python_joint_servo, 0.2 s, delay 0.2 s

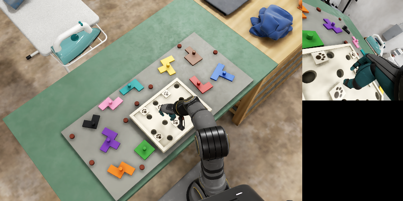R joints 13 11 -21 130 68 33 -108, 410 -122 71, -1 -1 -100, 95 31 -1, 18, tips 12 18 104, 13 61 106, 6 37 62. Torso joints 564. Base. Camera 5 283 1323, 36 -29 -89, -67 -75 -3
arm.servo_j([0.225, 0.184, -0.363, 2.275, 1.191, 0.584, -1.880])
arm.gripper.move(0.018)
arm.move_thumb(0.012, 0.018, 0.104)
arm.move_index(0.013, 0.061, 0.106)
arm.move_middle(0.006, 0.037, 0.062)
torso.move(0.564)
base.move(0.000, 0.000, 0.000)

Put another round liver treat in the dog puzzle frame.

arm.servo_j([-0.019, 0.277, -0.194, 2.142, 1.192, 0.373, -1.570])
arm.gripper.move(0.019)
arm.move_thumb(0.012, 0.017, 0.104)
